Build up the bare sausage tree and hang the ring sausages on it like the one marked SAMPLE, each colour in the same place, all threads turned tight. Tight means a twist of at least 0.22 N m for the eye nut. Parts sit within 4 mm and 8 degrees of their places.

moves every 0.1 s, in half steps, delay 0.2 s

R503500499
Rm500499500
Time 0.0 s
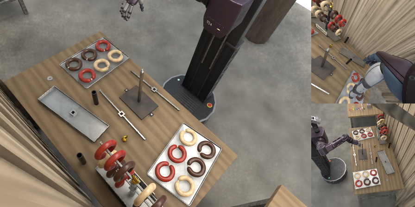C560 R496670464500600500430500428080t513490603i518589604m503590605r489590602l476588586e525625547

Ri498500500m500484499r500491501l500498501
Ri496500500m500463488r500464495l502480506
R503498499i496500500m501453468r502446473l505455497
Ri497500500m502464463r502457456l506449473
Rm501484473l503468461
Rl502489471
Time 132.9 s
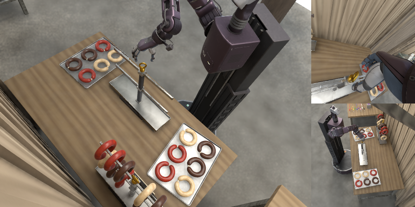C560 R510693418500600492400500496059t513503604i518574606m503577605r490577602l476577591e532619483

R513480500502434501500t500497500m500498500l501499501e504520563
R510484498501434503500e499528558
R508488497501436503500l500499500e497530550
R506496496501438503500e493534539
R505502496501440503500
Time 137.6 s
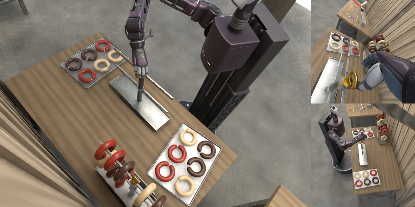C560 R508704411500600500531500405052t508509604i518573605m503574605r490575602l477573592e515654496

R534500499t506497500
R531500487t507499500
R527500478t507501501
R517498471t506503501
R508498468t505505501
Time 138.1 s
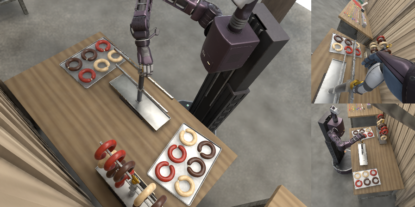C560 R514705413500600500531500405061t510500604i518573605m503574605r490575602l477573592e517653498

R496498469t502507501
R488500471t500508500
R480500478t498509500
R475500487t497508500
R471500499t496505500e498502495
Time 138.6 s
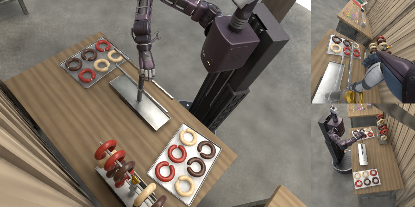C560 R515704406500600500531500405060t518501605i518573605m503574605r490575602l477574592e515653493

R471502508t494502500
R475502518t493499500
R480502526t492496500
R491502531t494493499
R504500531t497492499
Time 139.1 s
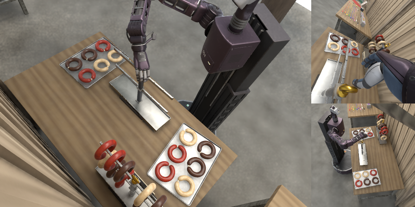C560 R509704406500600500531500405048t515513605i518573605m503574605r490575602l477574592e514654492

R517500529t500492499
R522500523t502493500
R520500513t504494500
Rt505495501
Rt506497501
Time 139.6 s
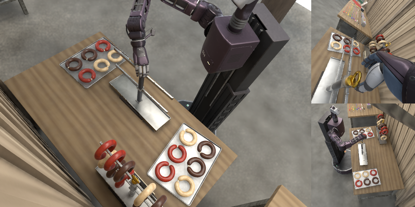C560 R509705413500600500531500405055t507506604i518573605m503574605r490575602l477574592e516655498

Rt507499501
hold
Rt506503500
hold
R513498497t505504500
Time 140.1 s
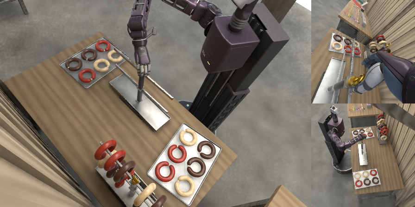C560 R510705413500600500531500405060t511500604i518573605m503574605r490575602l477574592e516655499

R522498496t504504500
R529498492t504505501
R531498484t503505501
R524500476t503506501
R516500470
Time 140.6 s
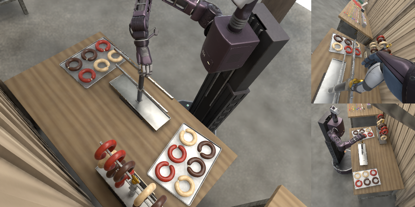C560 R513705413500600499531499405059t514502604i518573605m503574605r490575602l477574592e516654499

R503500468t500506500e494492472
R493500470t498506500
R482500475t496505500
R475500483t495503500
R471500492t494500499
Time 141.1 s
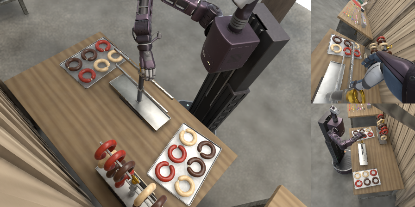C560 R516705407500600500531500405054t519507605i518573605m503574605r490575602l477574592e515652493

R470502502t493498499
R473502513t493495499
R477502522t493493500
R485502528t495492500
R498502530t498492500
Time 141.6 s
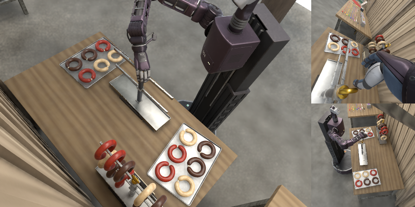C560 R510705405500600500531500405049t513512604i518573605m503574605r490575602l477574592e514654491

R511502531t501492499
R520500526e510492528
R527500518t504494500
R531498509t505496500
R533498497t507498501
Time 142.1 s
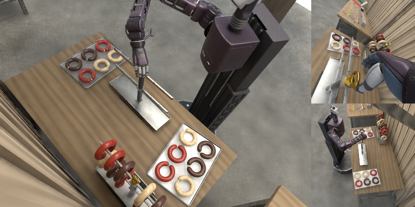C560 R509705412500600499531499405056t507504604i518573605m503574605r490575602l477574592e516655497

R531500487t507500501
R527500478t508502501
R519500472t507504501
R509500469t505506501
R499500468t503508501
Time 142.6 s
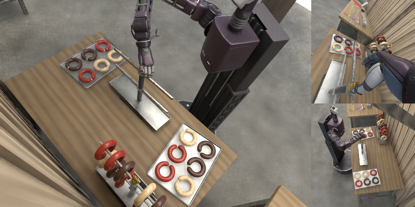C560 R515705412500600500531500405062t511498604i518573605m503574605r490575602l477574592e516653498

R487498473t500509500
R480498478t498508500
R472500488t497506500
R471500496t496504500
R471502508t494501500
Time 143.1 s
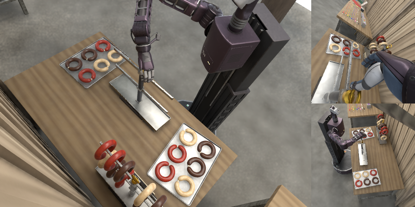C560 R514705406500600500531500405056t519505604i518573605m503574605r490575602l477574592e514653492

R475502518t493498500e503504513
R482502527t492496500
R491502531t494493500
R504502531t497492499
R517502529t500492499
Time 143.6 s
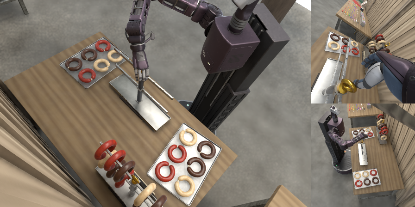C560 R508705407500600500531500405049t512512605i518573605m503574605r490575602l477574592e514655493

R525500522t502493499
R531500514t504494500
R533498501t505496500
R533498492t507497501
R524498488t507499501
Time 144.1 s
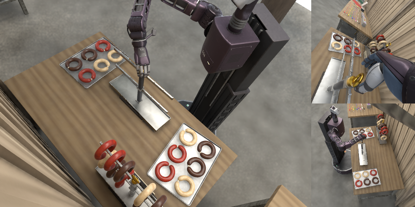C560 R511705413500600500531500405057t507504603i518573605m503574605r490575602l477574592e516655499

Rt508501501
Rt506504501
Rt505506501
Rt503507501
Rt501508500
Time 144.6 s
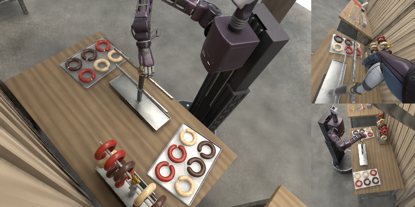C560 R515705412500600500531500405062t514498604i518573605m503574605r490575602l477574592e516654498

Rt500509500
Rt499509500
Rt498508500
Rt497508500
Rt497508500
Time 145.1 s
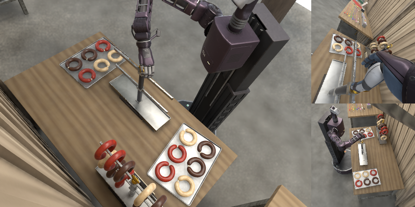C560 R515705412500600500531500405058t516503604i518573605m503574605r490575602l477574592e516654498

Rt496508500
hold
Rt496508500
Rt496508500
R499498497500498500500t497504500i500491500m500490500r500491500l500492500
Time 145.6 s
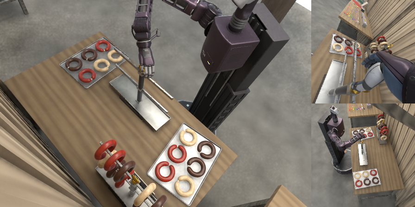C560 R515705412500600500531500405057t515504604i518573605m503574605r490575602l477574592e516654498

R496494503500496500500t498501500i500488500m500488500r500488500l500490500
R492490512t498502500i500492500m500492500r500491500l500494499
R489486521502494501500t498511500i500501500m500503500r500499500l500501499e508496520
R488486528502492501500t501529495i500492498m500498498r500498500l500499500e509496522
R491486527t503541488i500483496m500492498r500497500l500497500
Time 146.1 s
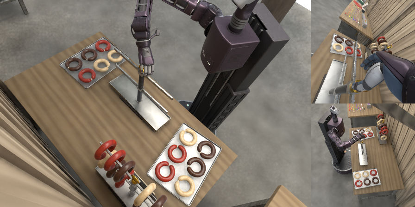C560 R514705413500600500533499405046t514505604i518563605m503564605r490564602l477565592e516655499

R494490520500496500500t500502500i500495500m500495500r500495500l500495500
Rt499490502i500499501m500497501r500495500l500495500
R501498498t498484504i500501502m500497501r500495500l500495500
Rr500495500l500495500
Ri500496500m500496500r500495500l500495500
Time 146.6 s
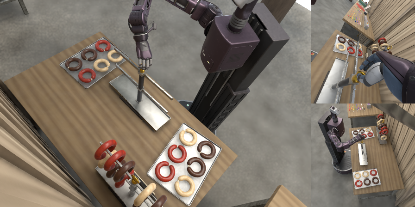C560 R512702419500600500537500407020t514525603i518555605m503560605r490560602l477562592e518654503

Ri500495500m500496500r500495500l500495500
Rm500496500r500495500l500495500
Ri500496500m500496500r500495500l500495500
Ri500495500m500495500r500495500l500495500
Ri500495500m500495500r500495500l500495500
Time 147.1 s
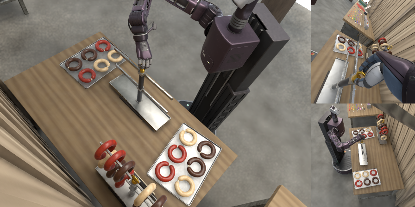C560 R512702419500600500537500407023t513517605i518551605m503555605r490553602l477555592e518654503

Ri500500499m500495500r500494500l500495500
Ri500501499m500495500r500494500l500495500
Rm500495500
Rm500495500r500499499
Rt501514498i500496499m500498499r500497498
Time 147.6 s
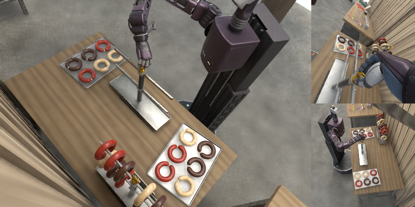C560 R512702419500600500537500407019t513516605i518548605m503547605r489545603l476546592e518654503

Rt502529491i499488495m501495496r501495498
Rt504539482i499482491m501491494r501494497
Rt504531483i499482491m501490494r501494497
Ri499480490m501488493r501493497l501497500
Rt501523487i500479490m501486493r502492496
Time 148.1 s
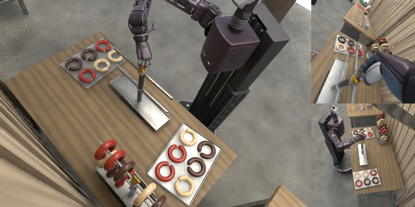C560 R512702418500600500537500407001t514532602i517546604m504545605r489544602l476544592e518654503

R501500498499504502500t501524487i499479490m501485493l500496500
R499500497499512502500t501525485i498479489m503484492
R499500497500524500500
R499500497500538500500t501527484i498479489m501483490r501494497
R500500496500548500500
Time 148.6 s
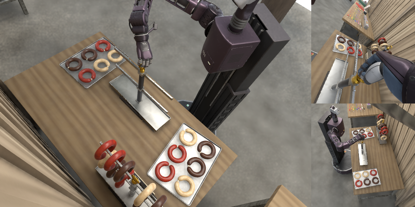C560 R512702418500600500534500406000t516536601i518542604m504543606r490543602l476540592e518654503

R500502496499554502500e519458507
R498502495500554500500t501528484i497478489m502482490
R498502495500556500500
R498502495500556500500t501529483i497478488m502481489r501492496
R496502494501556503500t502531482i497477487m503481488
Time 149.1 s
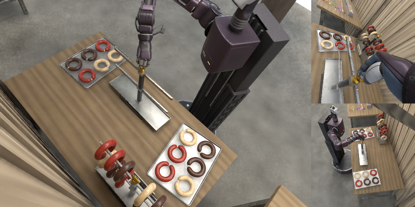C560 R513702417500600500499500400000t515535601i518541605m503543607r490545603l476540592e521647505

R496502495501556503500
R496502495500556500500
R496504495500556500500i497478487
R495504497500554500500m503480487
R495504497499556502500
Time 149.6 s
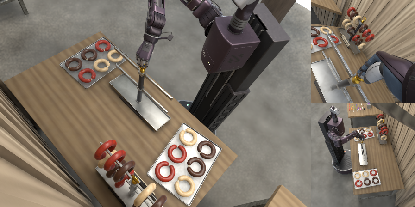C560 R512702416500600500456500410000t514534603i518539605m503543608r490546603l476540592e524638501

R495504497499556502500e495482461
R493504496499556502500
R492504498500556500500r500488494
R492504498500556500500t504533480
R493504501502556501500t505534480r501487494
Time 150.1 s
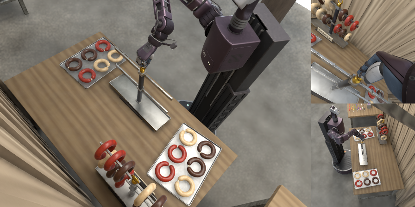C560 R512701415500600500426500433000t513534603i518538604m503543608r490549604l476540592e523634493

R493504501502556501500e502482445
R494504504500556500500e512470441
R494506504500554500500t507535479i497481488e522460439
R495506506500544500500t508536478m503481487e527458444
R495506506502532501500t506524490i499491495m502488493r501491497e523468456
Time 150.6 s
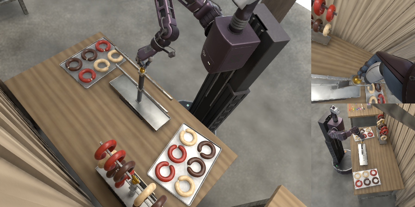C560 R510701413500600500403500475000t510532604i517534603m503543608r489551604l476540592e523629482

Rt502504499i500501500m500498499r500497499e513482475
Rt502498500i501505502m500502500r500501500l500502500
R500506509500504500500t502497500i500506503m501504500r500502499l499504500
R500506509t502494500i501510502m501509499r500504499l500508500
Rt502481500i501525503m501518497r500515498l500521500
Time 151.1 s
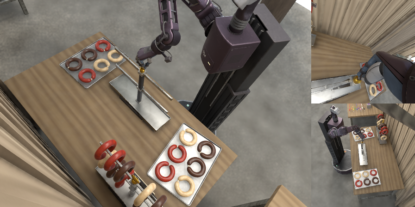C560 R509701413500600500400500496000t508529604i517533602m502544608r489554605l476540592e528623473

Rt502474500i501527502m502520498r500520497l500524500
Rt502479499i500521501m501514499r500513498
Rt501496500i500511500m500507500r500500499l501510499
Rt500506501i500505500
R504498497t500508501r500495500
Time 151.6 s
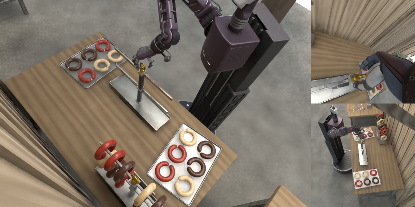C560 R509702415500600500400500497045t513505604i518562606m504565606r489573602l476565592e527623474

R503496499t500505500
R501486498
R501470498
R502456496
R504448497
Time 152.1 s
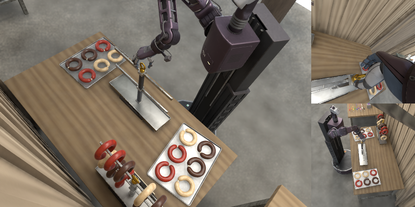C560 R509701415500600500400500497042t513512605i518566606m503567606r489567602l477569591e528623474

R503454499
R503468499
hold
R502496496
hold
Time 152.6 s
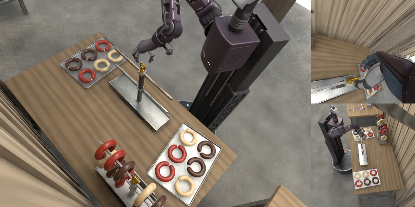C560 R509691414500600500400500497042t513512604i518566606m503567606r489567602l477569591e531619477

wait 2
Ri500501500m500499500
Rt500496501i499506501m500492497r500497500l500499500
Rt500488501i497513501m501478485r500485493l502489499
Rt500482500i496518499m502472469r501468475l505471489
Rt500482498i496516497m502480464r502471460l506465471
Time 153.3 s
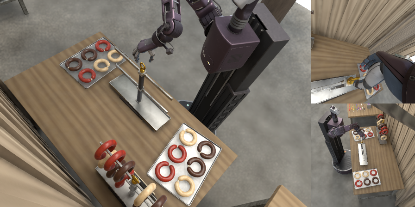C560 R509691414500600500400500497043t513510605i517570606m503562604r489565602l477568591e531619477

Rm501493476r502483466l503477462
Rm500498490r501497479
Rm500499495r500500494
Rm500499496r500501496l500501496
R501498498t500509501i500490501
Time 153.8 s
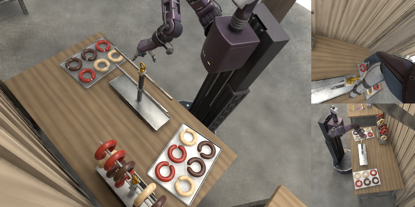C560 R509691414500600500400500497060t512490603i513588604m505537566r492533559l482532553e531619477

R501496498498500499500t500511501i500488501
R499490497494498495500t500514501i500487501r500500499
R493480496484494487500t500512500i500489500
R486472497475492483500t500512500i500488500
R475474501468490484500t500503500i500498500
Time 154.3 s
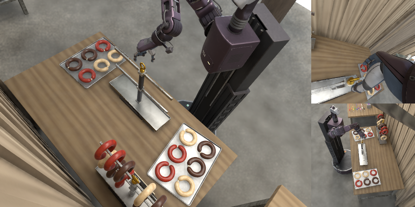C560 R509690414501600498400501496043t513501605i513576605m505537562r492534556l482533551e531619478

R473482504470492489500t501516498i501486498m500500498r500500498l501500498e491530565
R480492503479494493500t500503500i500497500m501500500r500499500l500500499e495520545
R491498500489496499500t500502500m500500501r500500501
Rm500500501r500500501l500500501
R502500496t500499500
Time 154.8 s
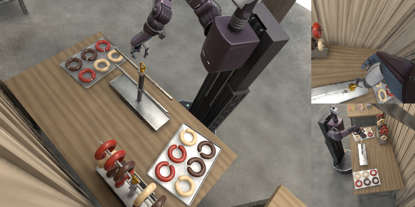C560 R504685414513596477401511488020t513516604i513562605m506537562r492533555l482533549e529625492

hold
hold
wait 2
B503496503
B508486510
B516474519
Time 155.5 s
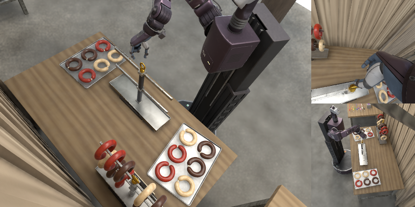C560 R504685414513596477401510487023t513514604i513564606m505537562r492534556l482533550e529625493

B523464527
B529456533
B533450538
B535447541
B536446542
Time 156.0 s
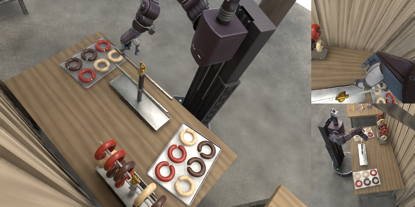C560 R492685417515596478403510479023t513514604i513564606m505537562r492534556l482533550e512625498

B535448540
B532452537
B527459532
B521468525
B514478516
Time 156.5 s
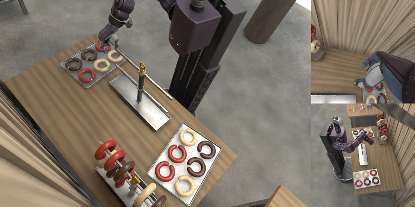C560 R470686420518596480407510465023t513514604i513564606m505537562r492534556l482533550e480625503

R508498497500500500500 B506490508
hold
hold
hold
hold
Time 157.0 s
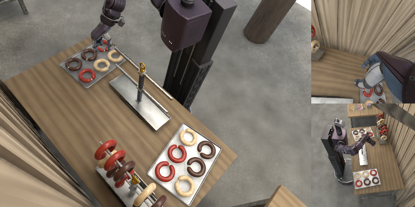C560 R465685420519596481408510461023t513514604i513564606m505537562r492534556l482533550e467625503

hold
hold
hold
hold
hold
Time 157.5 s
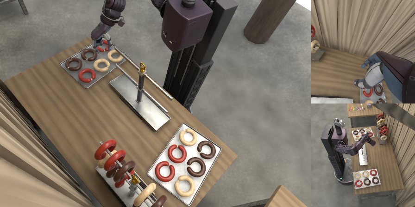C560 R465686420519596481408510461023t513514604i513564606m505537562r492534556l482533550e467625503

hold
R497504501499500502500
R490512502498498504500
R470536507496490512500
R448558514497480519500
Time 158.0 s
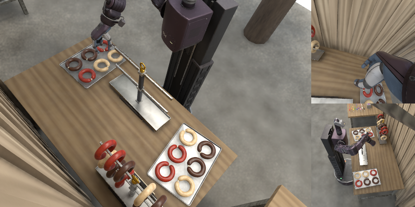C560 R464686420518596480408510461023t513514604i513564606m505537562r492534556l482533550e467625503

R435576521497468528500
R432580523496458534500
R433586529496452538500e465590559
R436592537498450539500e469608569
R438600547500450540500e479612575
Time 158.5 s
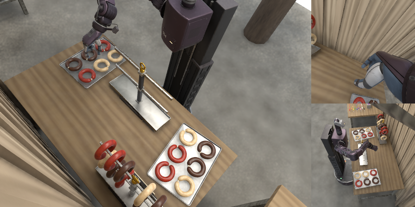C560 R451701424504598480420492441023t513514604i513564606m505537562r492534556l482533550e461636510

R440604555500452538500e493604575
R446608562500452536500e505592570
R451608569501452534500
R460610574501454534500
R467608577501456532500
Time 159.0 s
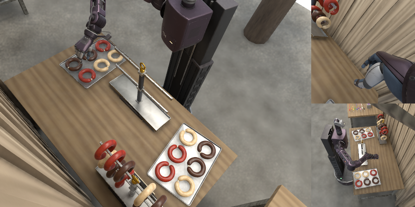C560 R437723435485596478451473417023t513514604i513564606m505537562r492534556l482533550e457660526

R473600574501458530500
R480590569502460526500
R486582562502464523500
R489576557502466523500
R490578558502462523500
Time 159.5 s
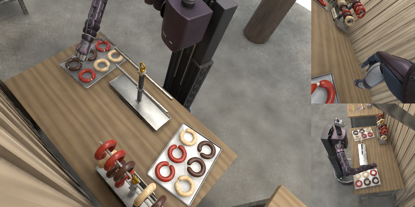C560 R428747452471591470492467406023t513514604i513564606m505537562r492534556l482533550e463680539

R491580556502458526500
R494576546502456526500
R498566535502456526500
R502542519502468519500
R502522505500482509500
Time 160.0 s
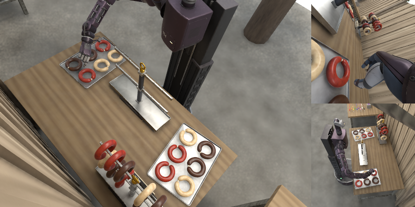C560 R425767466464584460533471410023t513514604i513564606m505537562r492534556l482533550e468695541

R502506501
hold
R503498499502500501500
hold
hold
